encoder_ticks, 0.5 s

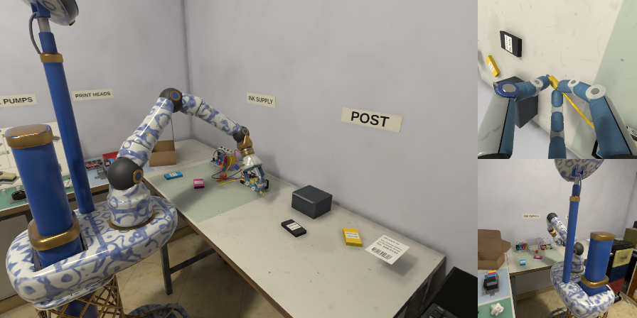R joints -32 48 -44 93 -5 50 -65, 556 -124 72, -3 -57 -82, 39 75 -53, 11, tips 0 -21 146, 8 5 144, -9 5 144. Torso joints 522. Base. Camera -145 -893 602, 57 74 -36, 79 -61 0
1684,2591,1546,3109,1992,2614,1313,11,0,-21,146,8,5,144,-9,5,144,522,0,0,2048

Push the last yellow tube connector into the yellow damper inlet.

1666,2451,1545,3248,2108,2454,1421,0,0,-21,146,-2,4,140,2,4,140,523,0,0,2048
